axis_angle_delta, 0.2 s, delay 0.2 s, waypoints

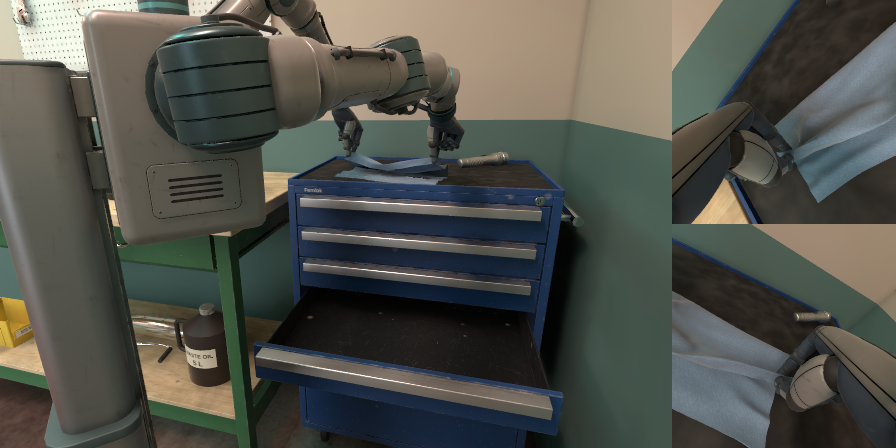R 687 204 450, -2 18 -98, 88 46 6, 0, tips 15 46 119, 17 59 122, 7 33 70, -8 29 64, -17 31 57. L 563 437 449, -21 -12 -97, -86 -45 24, 0, tips 14 -45 120, 18 -58 121, 7 -33 70, -8 -29 64, -17 -31 56. Camera -15 -597 606, 43 85 -30, 89 -46 -2

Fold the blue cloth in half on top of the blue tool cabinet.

right position: -0.9 -0.8 -0.5; rotation: -0.72 0.69 0.11 2.4; thumb: 0.4 2.1 -1.1; index: 0.5 -2.9 -1.3; middle: 0.0 -0.1 0.1; ring: 0.0 0.0 0.0; little: 0.1 0.0 0.1
left position: -0.7 -0.4 -0.6; rotation: 0.54 -0.82 0.19 2.4; thumb: 0.5 -2.4 -1.3; index: 0.4 2.8 -1.3; middle: 0.0 0.0 -0.1; ring: 0.0 0.0 -0.1; little: 0.1 0.0 0.0
